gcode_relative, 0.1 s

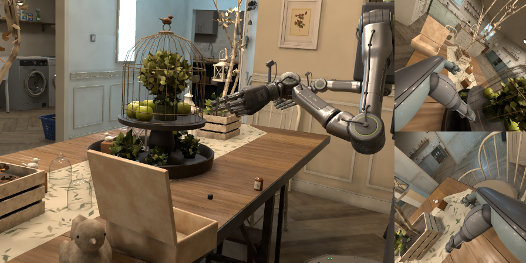R 618 -578 196, 59 68 -43, 65 -72 -26, 114, tips 18 -13 147, 25 124 148, 5 125 149, -15 125 145, -33 123 122. L 520 537 302, 94 3 -34, 7 -99 11, 114, tips 18 13 147, 28 -124 148, 8 -124 149, -12 -48 79, -25 -47 71. Camera -90 1992 499, 43 -88 -19, -89 -44 6

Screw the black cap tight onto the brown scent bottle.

T2 G91 G1 X-0.3 Y0.3 Z-9.4
